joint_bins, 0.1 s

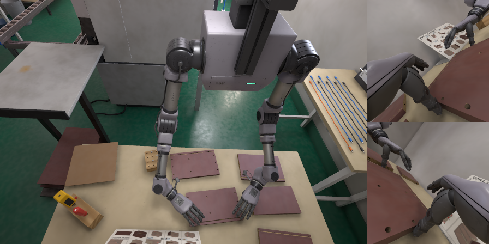R joints 5 10 54 104 -54 -117, 436 -142 809, 39 47 -79, 50 61 61, 96, tips 14 -13 123, 26 105 124, 5 106 125, -16 106 122, -40 102 103. L joints -6 3 68 104 -39 -116, 411 97 809, 48 -39 -79, -61 50 -61, 96, tips 14 12 123, 26 -105 124, 5 -106 125, -16 -106 122, -40 -102 103. Torso joints 647. Base. Camera 643 -232 1855, -61 3 -79, 1 100 3

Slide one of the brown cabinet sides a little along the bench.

127 127 129 127 129 128 255 128 128 128 128 128 128 128 128 128 128 128 128 128 128 128 128 127 128 127 128 128 255 128 128 128 128 128 128 128 128 128 128 128 128 128 128 128 128 128 128 128
